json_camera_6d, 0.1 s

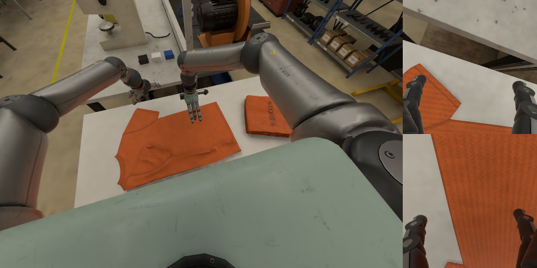R -58 -159 818, -1 44 90, 29 86 -42, 126, tips 0 -76 145, 23 102 129, 0 74 147, -23 103 129. L -318 -251 800, -10 -6 99, 86 -51 5, 126, tips 0 75 145, 23 -103 129, 0 -74 147, -23 -102 130. Base. Camera 740, 0 -44 -90
{"right": {"position": [-0.058, -0.159, 0.818], "rotation": [0.956, -0.261, 0.134, 0.293, 0.861, -0.416], "gripper": 0.126, "thumb": [0.000, -0.076, 0.145], "index": [0.023, 0.102, 0.129], "middle": [0.000, 0.074, 0.147], "ring": [-0.023, 0.103, 0.129]}, "left": {"position": [-0.318, -0.251, 0.800], "rotation": [-0.504, -0.858, -0.102, 0.858, -0.511, 0.051], "gripper": 0.126, "thumb": [0.000, 0.075, 0.145], "index": [0.023, -0.103, 0.129], "middle": [0.000, -0.074, 0.147], "ring": [-0.023, -0.102, 0.130]}, "base": [0.000, 0.000, 0.000]}

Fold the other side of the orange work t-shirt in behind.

{"right": {"position": [-0.058, -0.159, 0.818], "rotation": [0.956, -0.260, 0.135, 0.293, 0.861, -0.416], "gripper": 0.126, "thumb": [0.000, -0.076, 0.145], "index": [0.023, 0.102, 0.129], "middle": [0.000, 0.074, 0.147], "ring": [-0.023, 0.102, 0.129]}, "left": {"position": [-0.347, -0.232, 0.802], "rotation": [-0.411, -0.911, -0.037, 0.907, -0.413, 0.080], "gripper": 0.126, "thumb": [0.000, 0.076, 0.145], "index": [0.023, -0.102, 0.129], "middle": [0.000, -0.073, 0.147], "ring": [-0.023, -0.102, 0.130]}, "base": [0.000, 0.000, 0.000]}
